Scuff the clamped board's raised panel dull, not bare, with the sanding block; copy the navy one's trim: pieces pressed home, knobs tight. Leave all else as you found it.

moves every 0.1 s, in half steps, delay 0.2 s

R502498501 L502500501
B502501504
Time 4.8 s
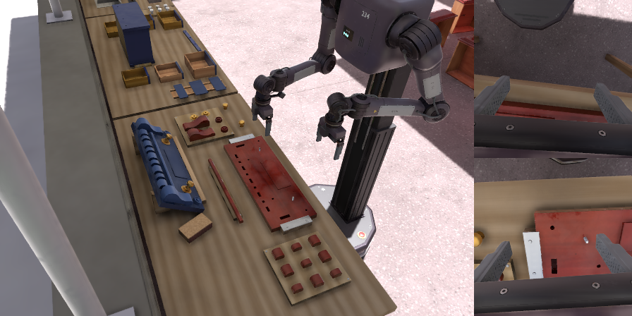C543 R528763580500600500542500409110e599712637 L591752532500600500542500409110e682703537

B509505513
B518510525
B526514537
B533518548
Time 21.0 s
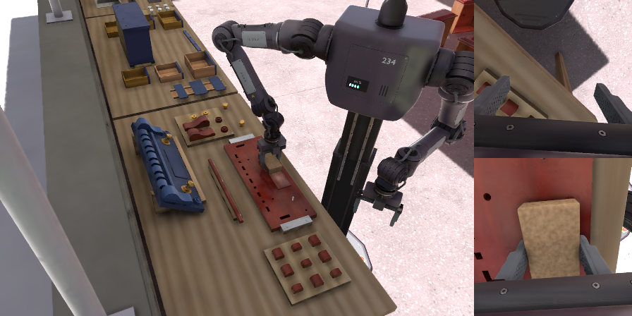C543 R536780543500600499593500537060e492650570 L615752447500600500589500454110e683703506

R533510418
R540510397
R542510391
R542510391
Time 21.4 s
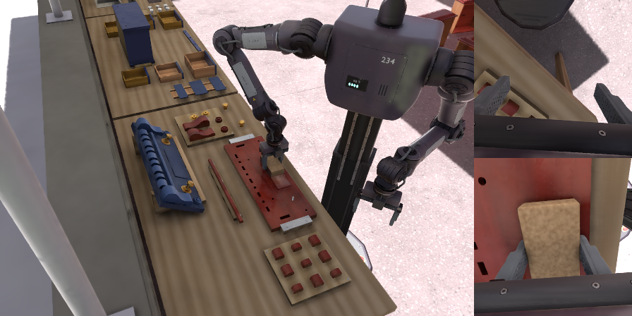C543 R541780531500600501593500537060e494660569 L615752447500600500589500454110e683703506

R537510402e527582467
R527510427
R505510482
R483510539
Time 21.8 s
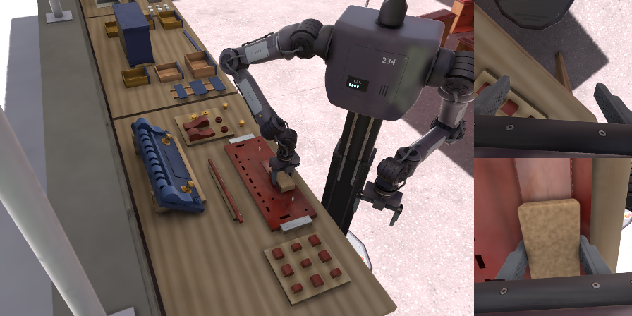C543 R549780511500600501593500538060e499676563 L615752447500600500589500454110e683703506

R466510583
R456510605
R453510613
R453510610
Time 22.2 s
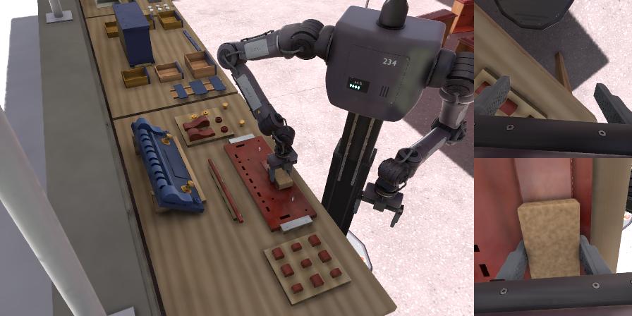C543 R543780524500600500593500537060e495663567 L615752446500600500589500454110e683703506

R459510598
R467510574
R489510519
R514510464
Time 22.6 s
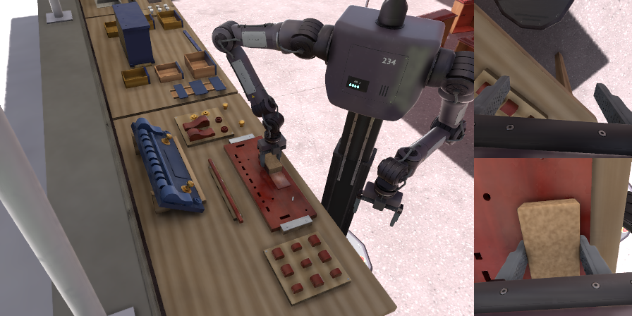C543 R535780543500600499593500537060e492650569 L615752447500600500589500454110e683703506

R533510421
R540510400
R543510389
R542510391
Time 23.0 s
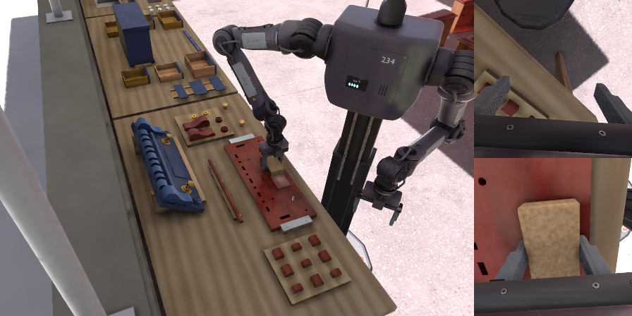C543 R541780531500600501593500537061e494660569 L615752447500600500589500454110e683703506

R535510403
R527510427
R505510482
R483510539
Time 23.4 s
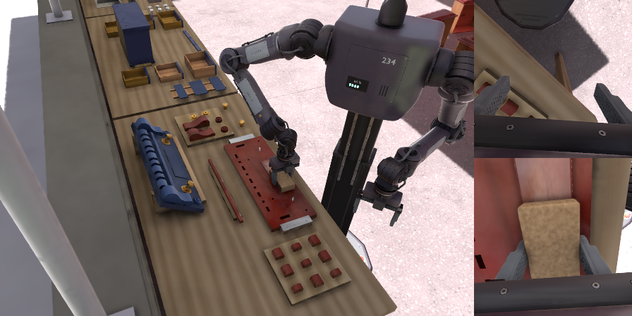C543 R549780511500600501593500538060e500676563 L615752447500600500589500454110e683703506

R465510582
R456510605
R453510613
R455510612
